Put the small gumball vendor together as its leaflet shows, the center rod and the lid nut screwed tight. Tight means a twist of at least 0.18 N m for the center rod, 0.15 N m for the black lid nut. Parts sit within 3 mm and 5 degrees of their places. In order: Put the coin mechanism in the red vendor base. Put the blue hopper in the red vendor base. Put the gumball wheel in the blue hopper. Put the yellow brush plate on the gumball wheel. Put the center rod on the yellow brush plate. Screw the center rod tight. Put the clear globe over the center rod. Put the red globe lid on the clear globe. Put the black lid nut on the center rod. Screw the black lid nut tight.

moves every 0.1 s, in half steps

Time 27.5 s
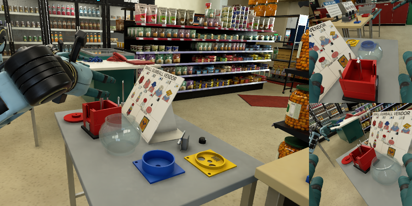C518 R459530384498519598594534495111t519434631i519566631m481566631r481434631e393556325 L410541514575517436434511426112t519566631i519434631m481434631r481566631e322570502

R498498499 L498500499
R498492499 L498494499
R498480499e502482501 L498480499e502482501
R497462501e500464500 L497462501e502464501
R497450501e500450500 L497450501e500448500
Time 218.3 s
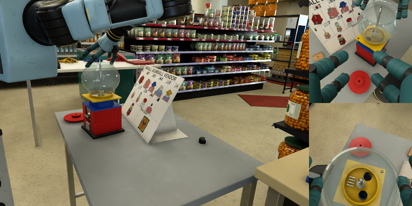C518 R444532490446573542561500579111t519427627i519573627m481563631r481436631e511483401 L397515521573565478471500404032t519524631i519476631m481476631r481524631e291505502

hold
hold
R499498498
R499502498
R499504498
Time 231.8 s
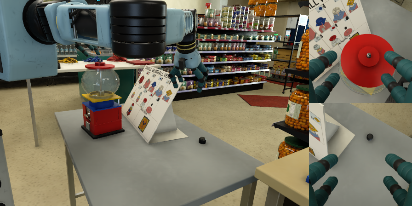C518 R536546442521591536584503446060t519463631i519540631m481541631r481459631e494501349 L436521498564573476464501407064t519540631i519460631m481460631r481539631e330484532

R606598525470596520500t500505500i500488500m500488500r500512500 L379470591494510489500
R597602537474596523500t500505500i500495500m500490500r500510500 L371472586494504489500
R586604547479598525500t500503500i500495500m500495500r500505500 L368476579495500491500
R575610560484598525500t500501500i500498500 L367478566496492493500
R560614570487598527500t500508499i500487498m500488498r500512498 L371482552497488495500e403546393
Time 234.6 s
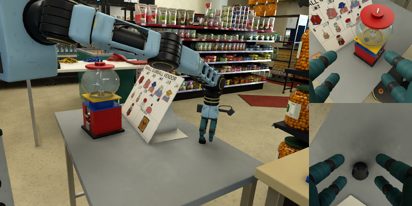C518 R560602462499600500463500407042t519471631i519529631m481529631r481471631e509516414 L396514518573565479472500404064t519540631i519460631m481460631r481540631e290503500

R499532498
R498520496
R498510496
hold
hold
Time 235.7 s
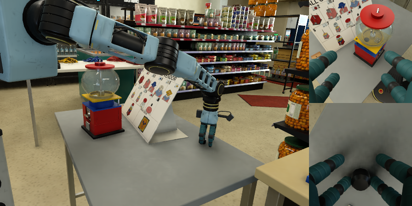C518 R560607462500600500463500407042t519471631i519529631m481521631r481479631e507519417 L396514518573565479472500404064t519540631i519460631m481460631r481540631e289503500

Rm500484494r500516494
hold
hold
hold
R497478499500498500500
R498454501500492500500
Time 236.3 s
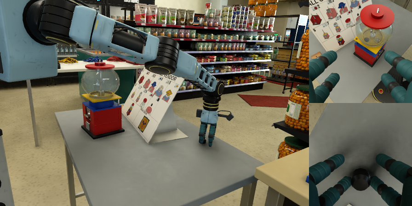C518 R560605462500600500463500407042t519471631i519529631m481520631r481480631e507519416 L396514518573565479472500404064t519540631i519460631m481460631r481540631e289503500

R500418504500482500500
R501388506500468500500
R501360515500452500500
R500344525500438500500
R495336537501426502500
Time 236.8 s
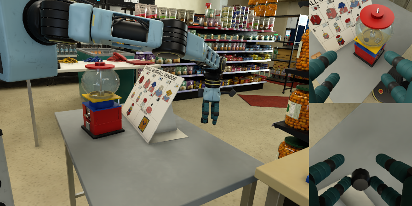C518 R560581465501600500491500400042t519471631i519529631m481520631r481480631e512507409 L396514518573565479472500404064t519540631i519460631m481460631r481540631e289503500

R488336547501416502500
R479344554499406503500
R469354557498398501500
R457366559498394501500
R446380556500392500500
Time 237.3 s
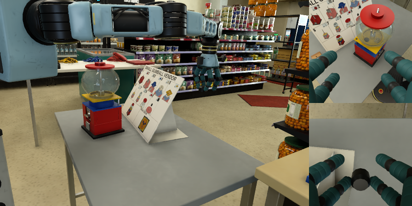C518 R555551476500600500556500417042t519471631i519529631m481520631r481480631e511495412 L396514518573565479472500404064t519540631i519460631m481460631r481540631e290503500

R433394553500394500500
R424404549500394500500
R414414543500394500500e490460512
R405422539501394502500
R393432534499394503500
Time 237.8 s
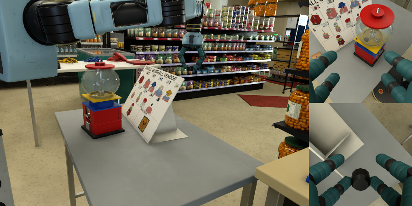C518 R539533486501600501597500477042t519471631i519529631m481520631r481480631e510487415 L396514518573565479472500404064t519540631i519460631m481460631r481540631e290503500

R384438529499394503500
R375444525500394500500
R367450518500394500500
R360456513499394503500
R353460508499394503500
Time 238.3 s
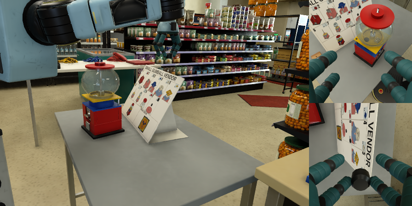C518 R513522491501600501587499550042t519471631i519529631m481520631r481480631e509483415 L396514518573565479472500404064t519540631i519460631m481460631r481540631e290503500

R344466503499394503500e490482519
R337472500499394503500e487480523
R333478493499394503500
R330484490499394503500
R329490484499396503500
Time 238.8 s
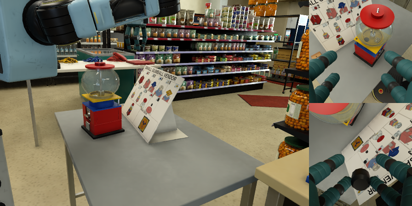C518 R480517491501600501530499596042t519471631i519529631m481520631r481480631e506479420 L396514518573565479472500404064t519540631i519460631m481460631r481540631e290503500

R328498482499396503500
R332508478499396503500
R338518475499398503500e466498563
R365526476499406503500
R396532478499420503500
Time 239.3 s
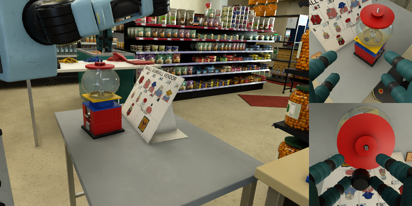C518 R448519487501600500460500592042t519471631i519529631m481520631r481480631e500478431 L396514519573565479472500404064t519540631i519460631m481460631r481540631e290503500

R433536485499440503500
R463536490499458503500
R483526493499476503500
hold
hold
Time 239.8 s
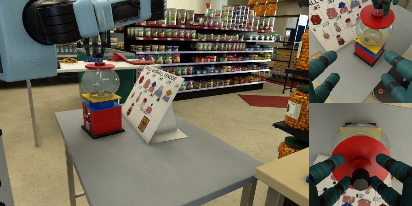C518 R442525486500600500439500580042t519471631i519529631m481520631r481480631e498481436 L396514519573565479472500404064t519540631i519460631m481460631r481540631e290503500

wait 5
R503500496
hold
hold
hold
hold
R501504497502500499500
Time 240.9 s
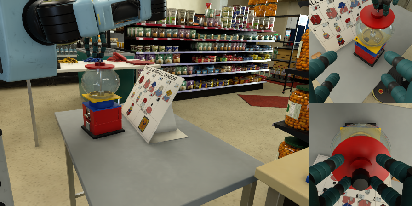C518 R442525486500600500439500580042t519471631i519529631m481520631r481480631e499481436 L396514519573565479472500404064t519540631i519460631m481460631r481540631e290503500

R501508497
R501512497
R501512497
R500514496
R500514496
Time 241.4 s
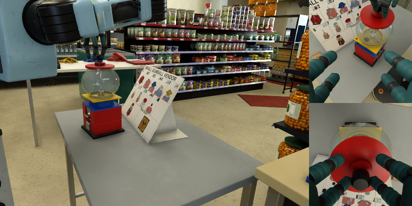C518 R442527486500600501439500580042t519471631i519529631m481520631r481480631e499482436 L396514519573565479472500404064t519540631i519460631m481460631r481540631e290503500

R500514496
R501514497
R501514497
R500510496
R500498496
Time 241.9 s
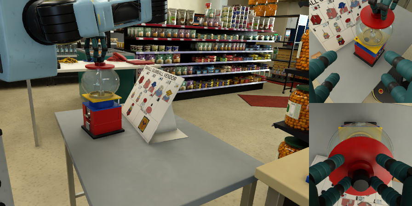C518 R442529486500600501439499580042t519471631i519529631m481521630r481480630e499483435 L396514519573565479472500404064t519540631i519460631m481460631r481540631e290503500

hold
hold
hold
hold
hold
R494500501500548500500
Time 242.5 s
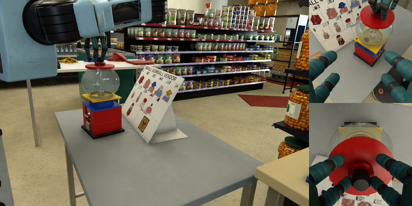C518 R442529486500600501439500580042t519471631i519529631m481521630r481480630e499483436 L396514519573565479472500404064t519540631i519460631m481460631r481540631e290503500

R490500507500598500500
R491500516499638498500
R494500519500652500500e483474511
R500500521500656500500e484474508
R506500520501658502500e489474501
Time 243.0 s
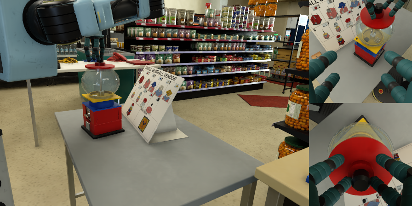C518 R441529489501600500519500598042t519471631i519529631m481521630r481480630e497480438 L396514519573565479472500404064t519540631i519460631m481460631r481540631e289503500

R511498517500658500500
R515500515500658500500
R519500510500658500500
R522500507502658499500
R523498501502658499500e501472481
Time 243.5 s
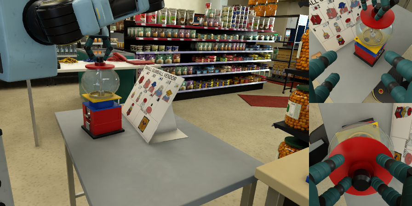C518 R444529493500600499596501527042t519471631i519529631m481521630r481481630e496475437 L396514519573565479472500404064t519540631i519460631m481460631r481540631e290503500

R523500497502658499500
R523500492500658500500
R522500486500656500500
R519500481500656500500e503470471
R516500478500656500500
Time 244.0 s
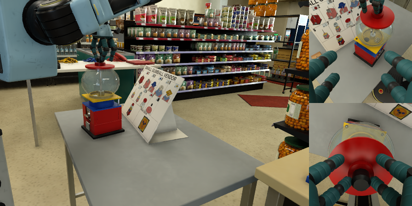C518 R449529492499600500567500426042t519471631i519529631m481521630r481480630e496470432 L396514519573565479472500404064t519540631i519460631m481460631r481540631e290503500

R511498474500656500500
R506498472500658500500
R501500472500656500500e491462475
R497500472497656499500e484458479
R490500473497656499500e479456482
